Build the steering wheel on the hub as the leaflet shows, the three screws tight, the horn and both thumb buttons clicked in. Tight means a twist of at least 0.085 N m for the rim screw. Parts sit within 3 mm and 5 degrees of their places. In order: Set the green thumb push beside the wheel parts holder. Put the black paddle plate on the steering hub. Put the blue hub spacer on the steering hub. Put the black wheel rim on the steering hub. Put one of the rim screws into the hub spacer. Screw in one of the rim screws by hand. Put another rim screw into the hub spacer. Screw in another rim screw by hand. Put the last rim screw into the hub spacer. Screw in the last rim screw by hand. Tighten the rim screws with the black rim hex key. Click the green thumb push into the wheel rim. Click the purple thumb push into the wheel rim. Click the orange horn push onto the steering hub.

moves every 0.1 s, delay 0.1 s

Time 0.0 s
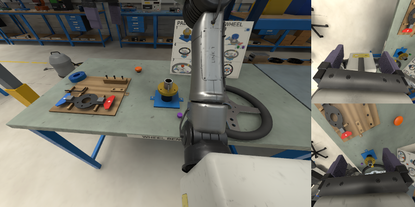C547 R456521364497600498535503594094e532504349 L429502238497600504525496597094e485492188 E415546

hold
R500499500 L500499500
R500495500e500495500 L500495500e500495500
R500490500e500489500 L500490500e500489500
R500484500e501484500 L500484500e500483499
R500480500e500481500 L500480500e500480500
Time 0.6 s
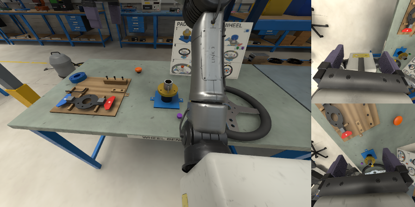C547 R456521364497600498535503594094e532504349 L429501238498600504525496597094e484492188 E415546

R500476500e499478499 L500476500e499479502
R500474500e498477498 L500474500e498480504
R500476500e499478499 L500476500e498480502
R500478500e500479500 L500479500e499479500
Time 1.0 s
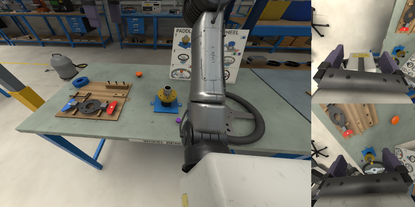C547 R456519364497600498535503594094e532504349 L429500238497600504525496597094e484493189 E415546

R500480500e500479500 L500479500e500479500
R500479500e500479500 L500478500e500479501
R500479500e500479500 L500479500e500479500
R500479501e500479500 L499479500e500479500
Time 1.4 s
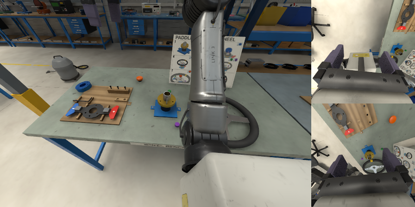C547 R456519364497600498535503594094e532504348 L429500238498600504525496597094e484493189 E415546

R500480500e500479500 L500480500e500478499
R500478500e500479500 L500479500e500479500
R500479500e500479500 L500479500e500479500
R500479500e500479500 L500478500e500479501
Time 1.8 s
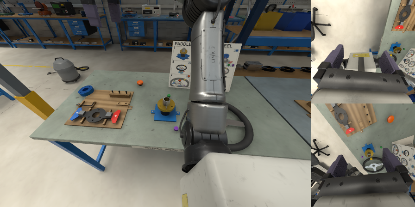C547 R456519364497600498535503594094e532504348 L429500238498600504525496597094e484493189 E415546

R500480500e500479500 L500479500e500478500
R500479500e500479500 L500479500e500478500
R500479500e500479500 L500479500e500478499
R500479500e500479500 L500479500e500478499
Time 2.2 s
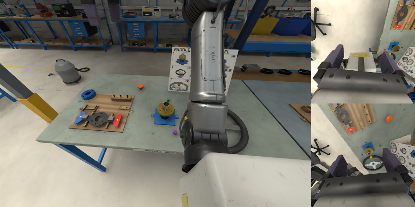C547 R456519364497600498535503594094e532504348 L429500238498600504525496597094e484493189 E415546

R500479500e500479500 L500479500e500479500
R500479500e500479500 L500479500e500479501
R500479500e500479500 L500479500e500479500
R500479500e500479500 L500479500e500478499
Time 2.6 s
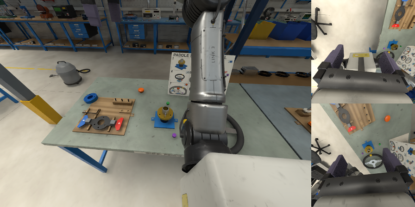C547 R456519364497600498535503594094e532504348 L429500238498600504525496597094e484493189 E415546

R500480500e500479501 L500480500e500478499
R500482500e501480502 L500482500e501477498
R500487500e502482502 L500487500e502479496
R500492500e502489501 L500492500e502486497
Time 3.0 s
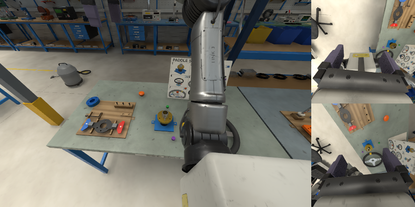C546 R456520364497600498535503594094e532504349 L429500238497600504525496597094e484493188 E415546

hold
hold
hold
B500500497
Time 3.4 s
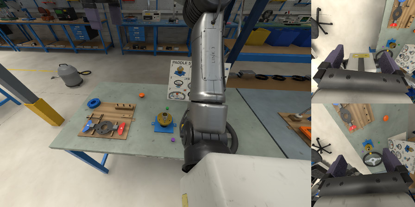C546 R456521364497600498535503594094e532505349 L429502238497600504525496597094e485492188 E415546

B499500490
B498500480
B498500470
B497500461
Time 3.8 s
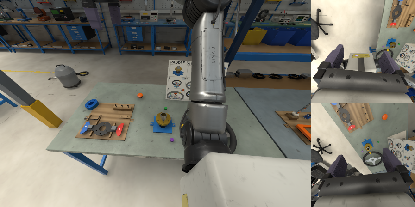C547 R456521364497600498535503594094e532504349 L429502238497600504525496597094e485492188 E415546

B497500453
B496500445
B495499438
B494499431
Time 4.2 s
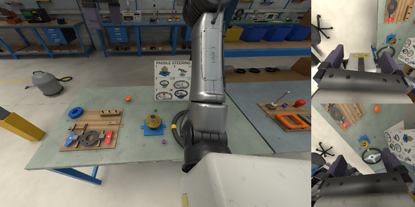C547 R456521364497600498535503594094e532505349 L429502238497600504525497597094e485492188 E415546

B494499426
B494498422
B494498419
B494498416
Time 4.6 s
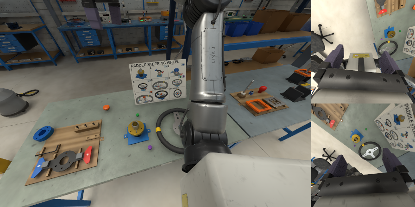C547 R456521364497600498535503594094e532505349 L429502238498600504525497597094e485492188 E415546

B494497415
B494497416
B494496417
B495496419
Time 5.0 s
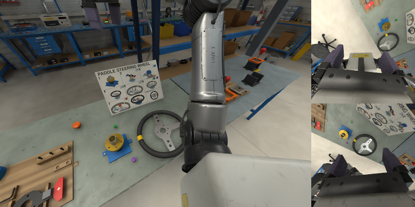C546 R456521364496600498535503594094e533505349 L429502238498600504525497597094e485492188 E415546

B495496423
B496496428
B496496434
B497497440
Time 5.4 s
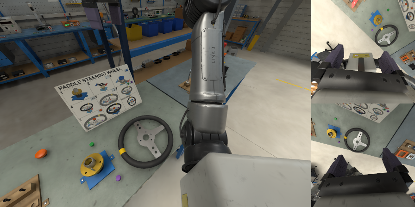C547 R456521364496600498535503594094e532505349 L429502238498600504525497597094e484492188 E415546

B498497447
B498498455
B498498464
B499498473
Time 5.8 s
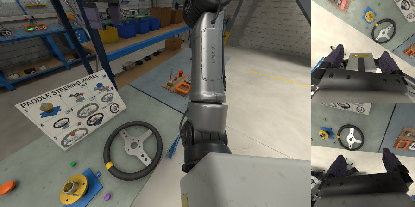C546 R456521364496600498535503594094e533505349 L429502238497600504525497597094e485492188 E415546

B499499483
B500500492
hold
hold
